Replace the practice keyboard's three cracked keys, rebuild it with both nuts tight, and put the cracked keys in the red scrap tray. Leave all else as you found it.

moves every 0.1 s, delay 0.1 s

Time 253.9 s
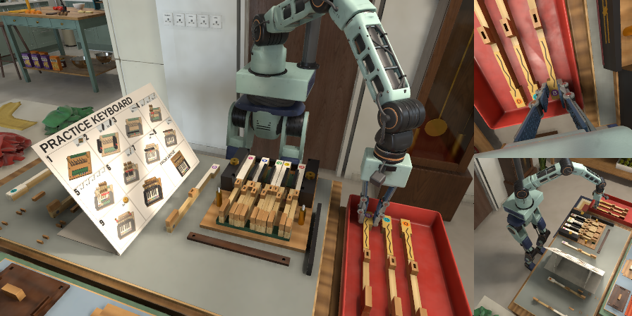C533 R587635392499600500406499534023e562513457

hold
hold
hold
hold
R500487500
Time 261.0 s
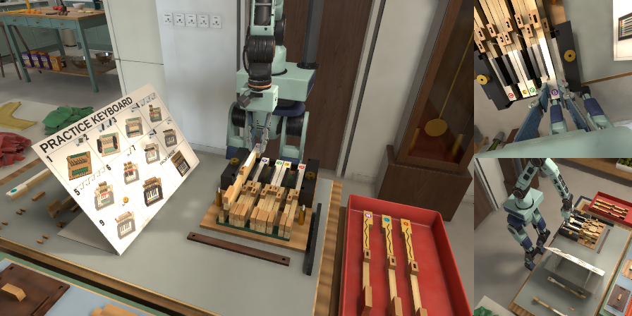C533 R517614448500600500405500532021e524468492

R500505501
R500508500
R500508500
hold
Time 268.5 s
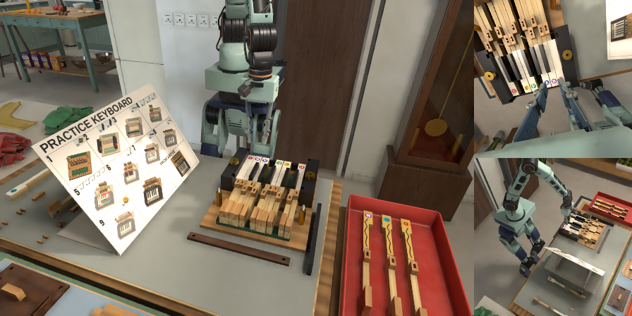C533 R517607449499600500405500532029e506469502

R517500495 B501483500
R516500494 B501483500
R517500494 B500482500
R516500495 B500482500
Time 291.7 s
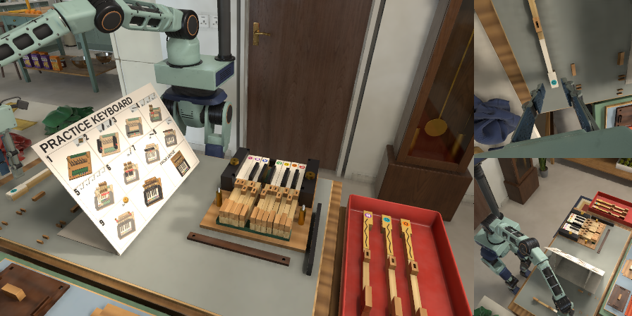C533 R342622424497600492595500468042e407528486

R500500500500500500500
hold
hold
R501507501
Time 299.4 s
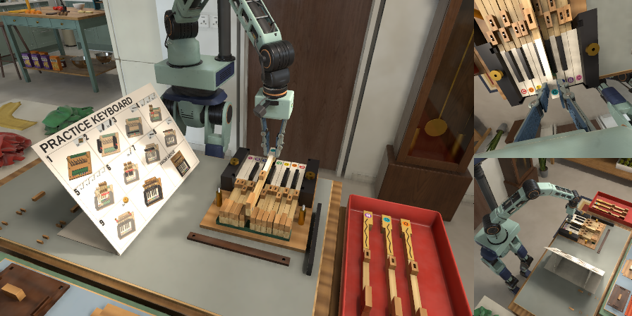C533 R528616443503600509405500531021e486498498

hold
hold
R500500500
hold
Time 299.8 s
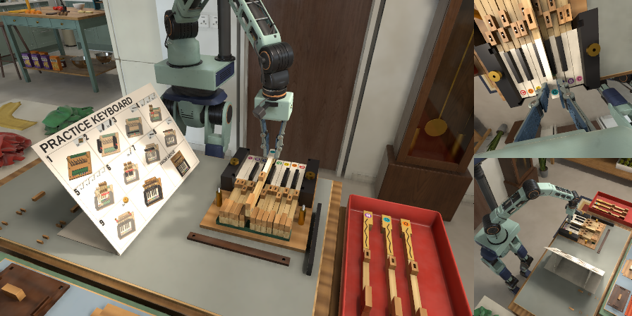C533 R528617443503600508405500531021e486497498

R500500500500501500500
hold
R500500499
hold
hold
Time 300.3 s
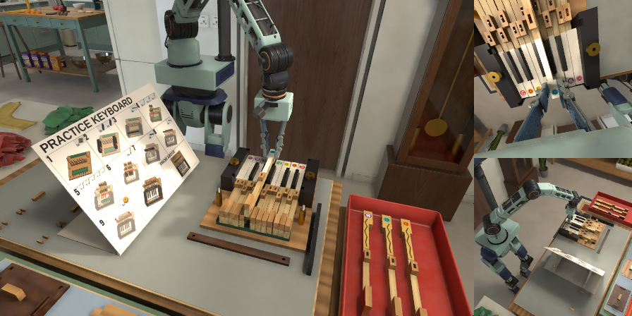C533 R528617443503600508405500532021e486498498

hold
R501501500
R501503500
R501504500
R500504500499499500500
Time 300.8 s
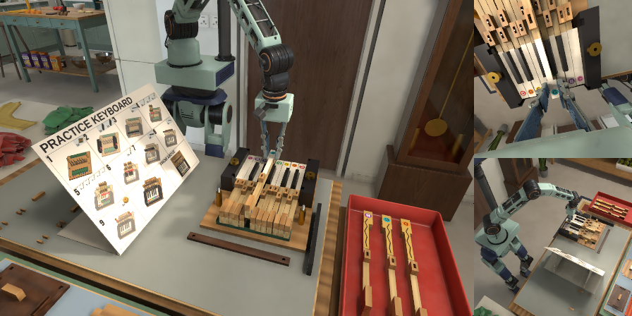C533 R528618443503600508405500532021e487498498

R500505500
R500505500
R500505500
R500505500
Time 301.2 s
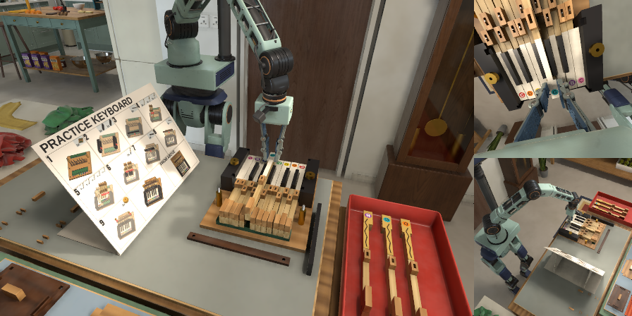C533 R528620443503600508405500532021e487499497

R501506500
R500506500
R500505500
R500505500
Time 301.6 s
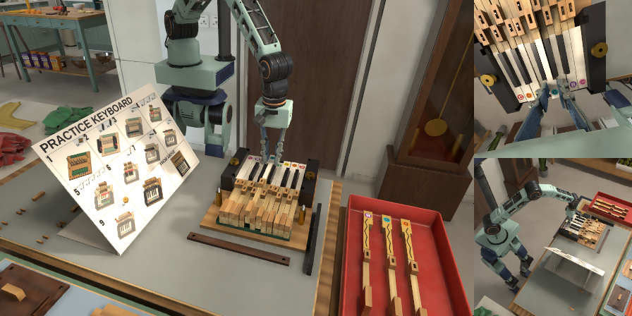C533 R528623443503600508405500532021e487500497

R500506500
R500500500
hold
hold
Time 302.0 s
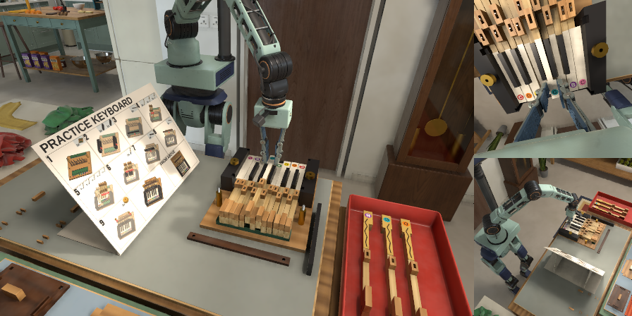C533 R528623443503600508405500532021e487500497

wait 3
R500499500
R500498500
R500497500
hold
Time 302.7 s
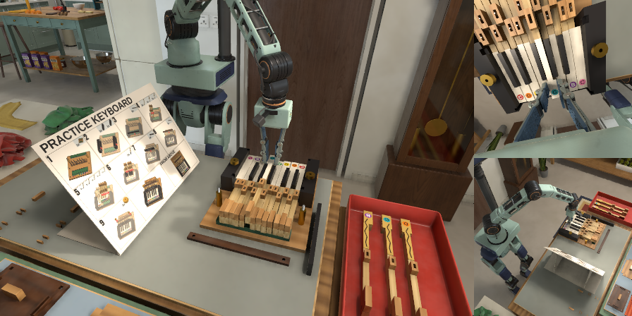C533 R528622443503600508405500531021e487500497

hold
hold
R500501500
R500503500
R500504499
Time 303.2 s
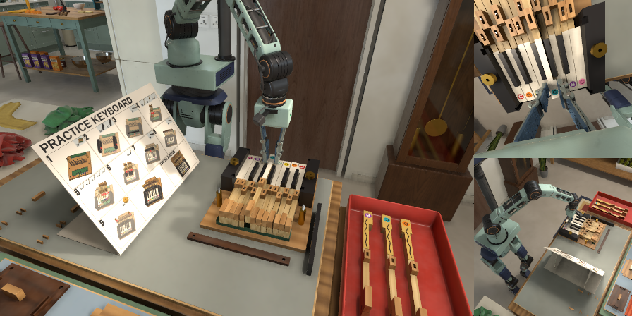C533 R528622443503600508405500531021e487500497

R500505499
R500505500500500500500
R500505500
R500505500
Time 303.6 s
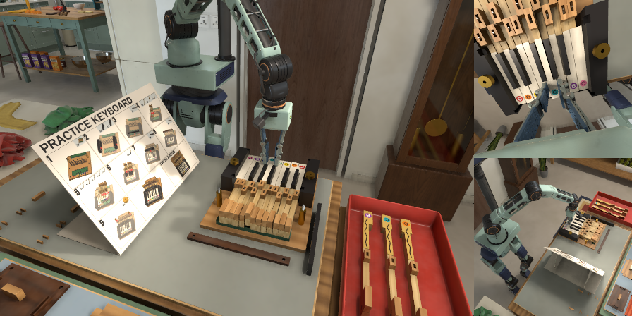C533 R528625443503600508405500531021e488502496

R500505500
R500504500
hold
hold
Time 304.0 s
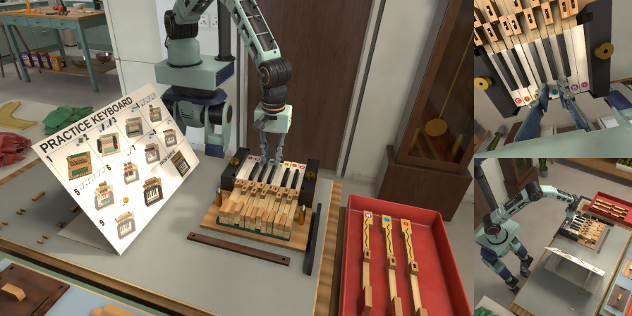C533 R528626443503600508405500531021e488503495

R500500500500500500514
R500500500500500500508
hold
hold
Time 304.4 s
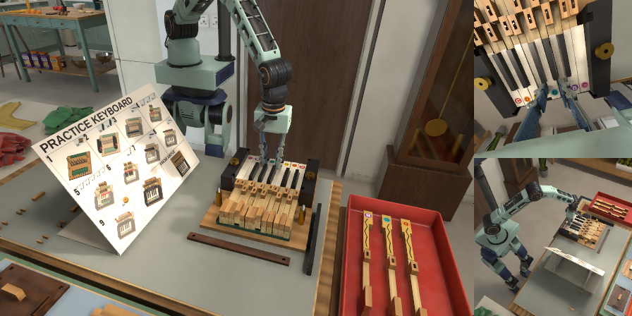C533 R528626443503600508405500531029e488503495

hold
hold
R500490500
R500479500
R500469500
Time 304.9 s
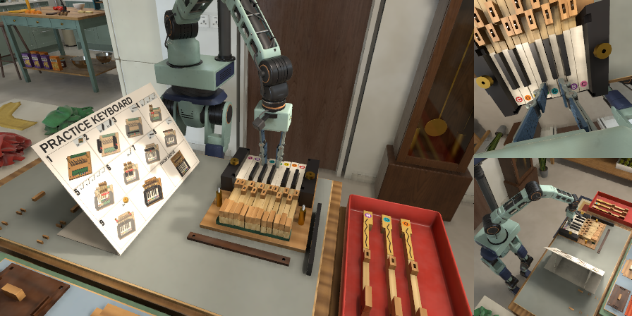C533 R528622443503600508405500531029e487500497

R500466500
R500468500
R500475500
R500486500
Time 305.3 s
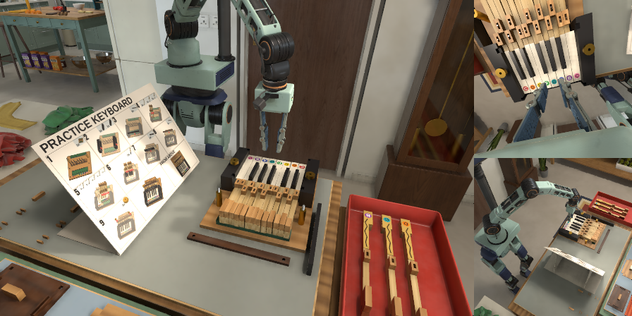C533 R528610443503600508405500531029e485494500

hold
hold
hold
hold
B500501500
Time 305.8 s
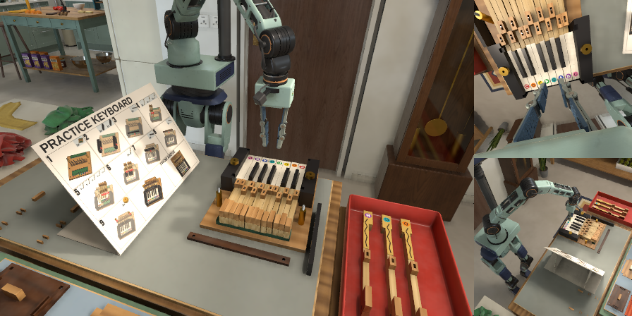C533 R528608443503600508405500531029e485493501

B500503500
B500507500
B500511500
B499515500
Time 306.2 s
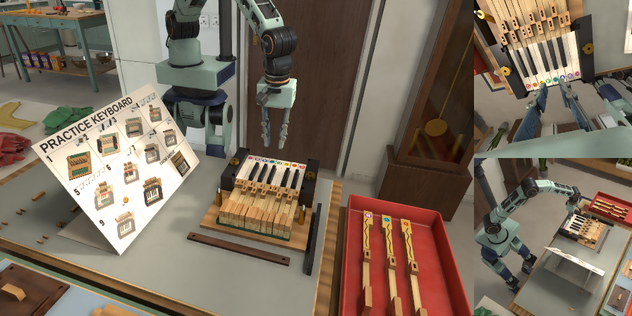C533 R529607442503600508405500531029e486493500

B499519500
R501500500 B500522500
B500524500
B499527500
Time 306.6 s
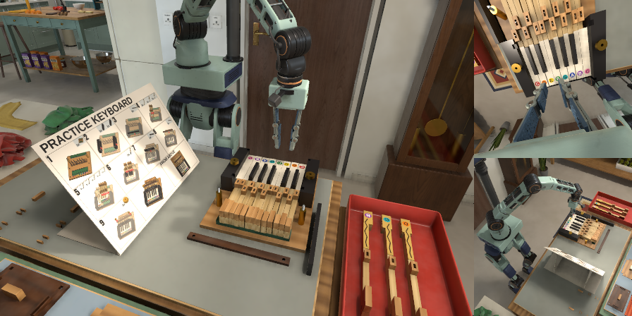C533 R538608439503600508405500531029e494493498

B499530500
B499533500
B499534500
B499535500
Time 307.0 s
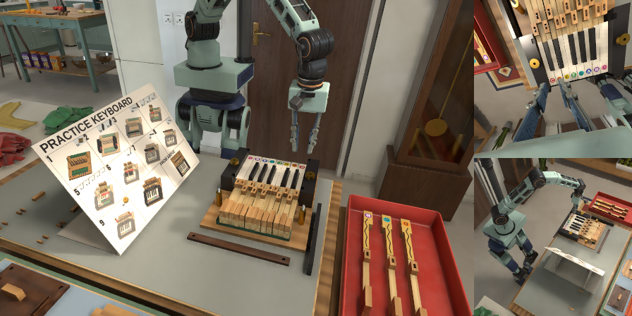C533 R550608435503600508405500531029e506493494

B499537500
B499538500
B499539500
B499538500
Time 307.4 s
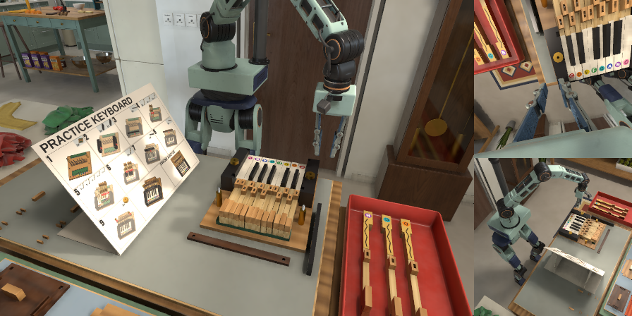C533 R568608429503600508405500531029e525493487

B499538500
B499538500
B500537500
B500535500
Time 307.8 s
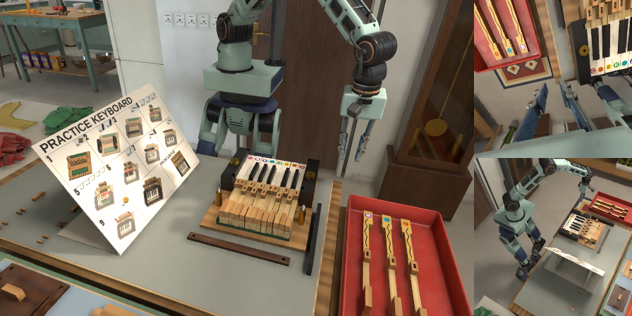C533 R582608424503600508405500531029e537493483

B499533500
B499531500
B499529500
B499527500
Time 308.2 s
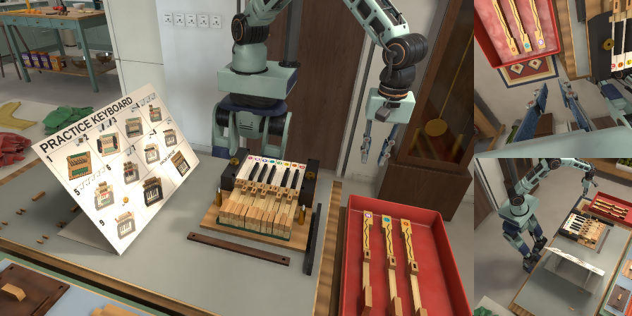C533 R595608420503600508405500531029e551493478

B499524500
B500520500
B500517500
B500514500
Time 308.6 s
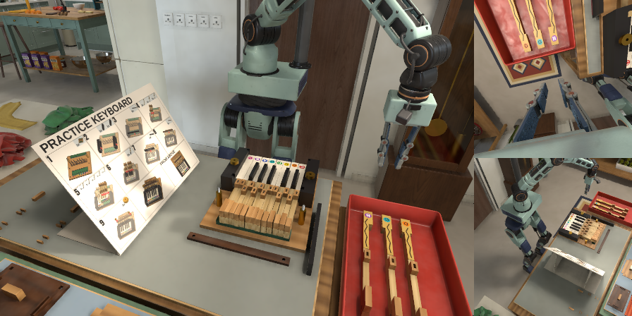C533 R605608416503600508405500531029e562493474

B500510500
B500506500
hold
hold
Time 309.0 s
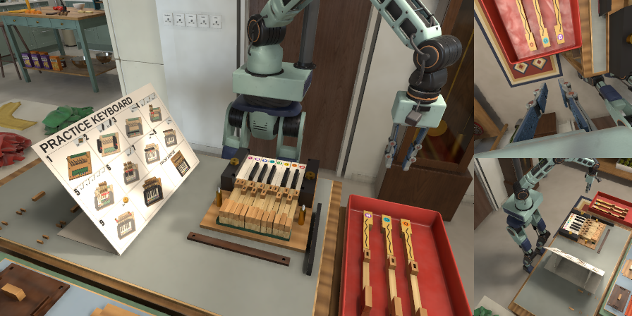C533 R608608415503600508405500531029e565493473

hold
R489500493
R476500485499500500500
R465500477
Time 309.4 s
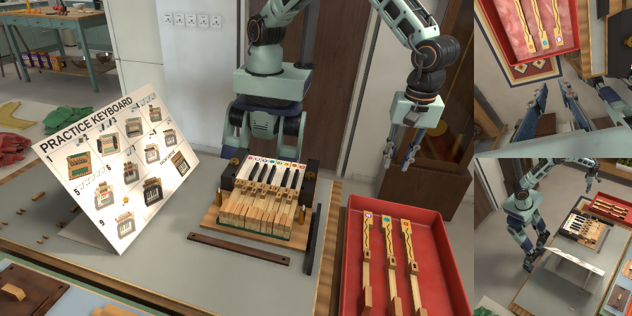C533 R603608412503600508405500531029e563493472

R459500473499500501500
R457501472498500501500
R457500473498500501507
R456499472498500501500
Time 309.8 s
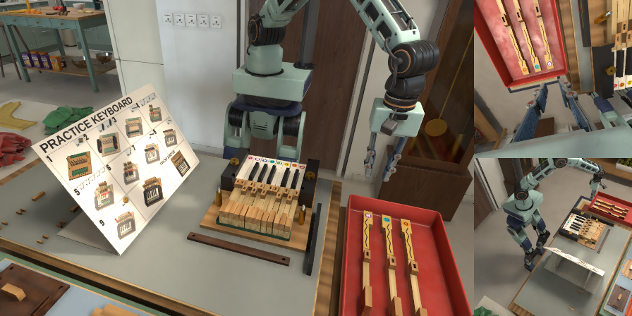C533 R585608400502600505405500531029e555494467

R457500472498500501500
R457501472498500501500
R457500473498500500500
R456501472498500500500
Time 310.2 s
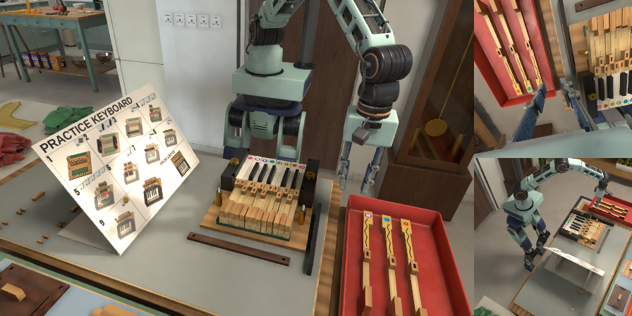C533 R569608390501600503405500531036e549497463

R458504473498500501500
R463514476498500501500
R468524480498500501500
R481529488
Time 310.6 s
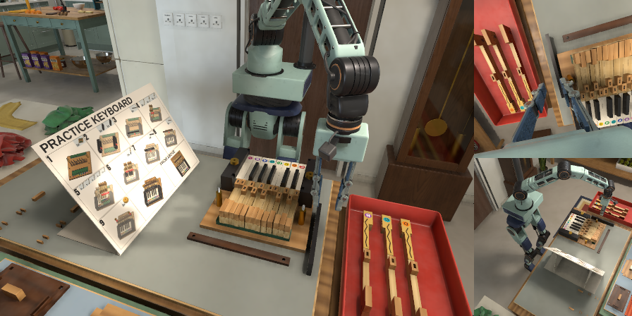C533 R551612379501600501405500531036e540503457

R494526495
R500515499
hold
hold
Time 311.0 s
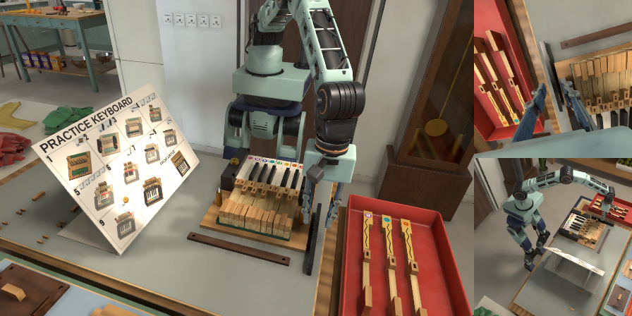C533 R548620377500600501405500531036e538510454

R500500500
R500502500500501500492
R500509500
R500516500499500500500
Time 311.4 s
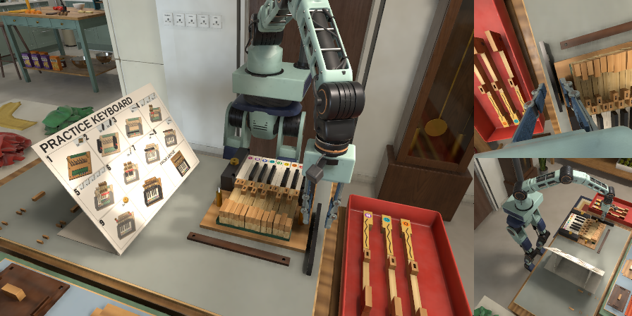C533 R548622377500600500405500532031e539511453

R500519500
R500517500
R500516500
R500514500
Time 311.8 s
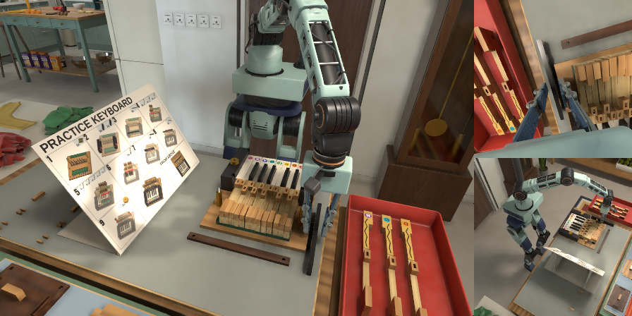C533 R548629377500600500405500532028e539514452

R500508500
hold
hold
R500500500500500500472
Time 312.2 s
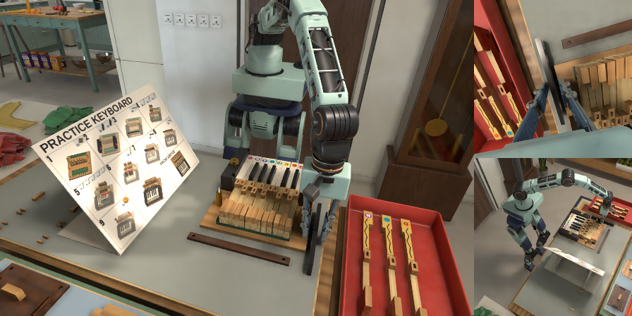C533 R548632377500600500405500532028e539516451

hold
hold
hold
hold
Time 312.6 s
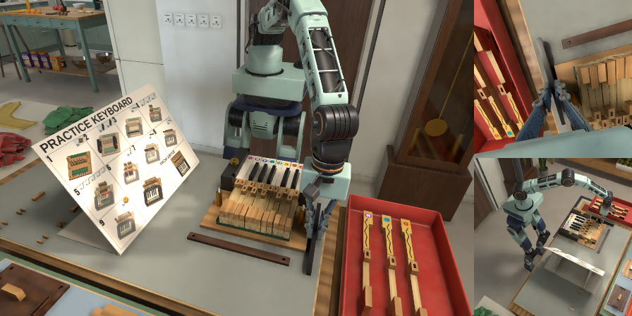C533 R548632377500600500405500532009e539516451

hold
hold
hold
R500486500
R500472500500499500500
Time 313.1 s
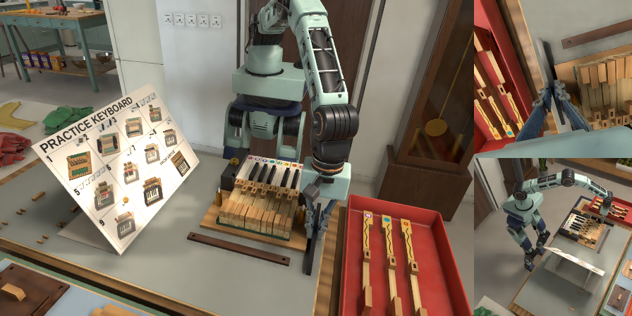C533 R548631377500600500405500532009e539515452

R499461502500495500500
R497460506501489500500
R491466514500481500500
R485478523500474501500
